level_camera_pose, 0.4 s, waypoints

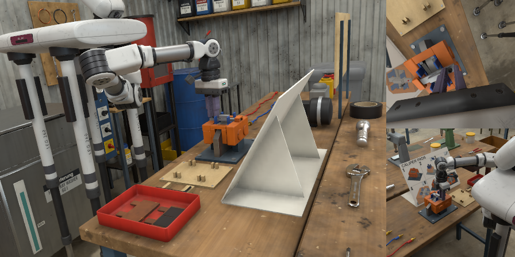R 44 265 1079, 0 100 -1, -73 0 68, 17. Base. Camera 400, -3 28 96, 99 11 0
R511566520500600499427500568017 B500500500

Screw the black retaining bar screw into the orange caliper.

R511566520500600499401500487017
